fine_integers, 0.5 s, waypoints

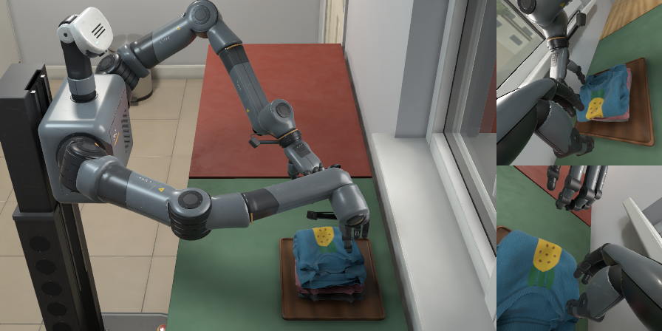R 723 -190 107, 9 -2 -100, 25 97 0, 38, tips 16 20 124, 26 74 125, 6 74 124, -15 74 121. L 617 -57 155, 15 -10 -98, -61 78 -17, 46, tips 17 -16 123, 26 -78 125, 6 -78 125, -15 -78 121. Base. Camera 507 -1435 1224, -3 81 -58, 100 2 -1
72336,-19024,10658,3915,30196,-167,3776,1649,1961,12352,2600,7403,12457,560,7370,12439,-1504,7445,12119,61672,-5721,15547,-9923,28559,-2192,4568,1697,-1576,12349,2634,-7759,12472,560,-7828,12451,-1538,-7822,12112,0,0,0

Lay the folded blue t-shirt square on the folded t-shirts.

73049,-18922,9242,3909,30178,-342,3798,1658,1992,12354,2568,7360,12453,560,7364,12437,-1473,7406,12114,61688,-5736,15533,-9946,28531,-2176,4547,1694,-1606,12349,2626,-7775,12473,560,-7856,12447,-1516,-7779,12115,-1,0,-1
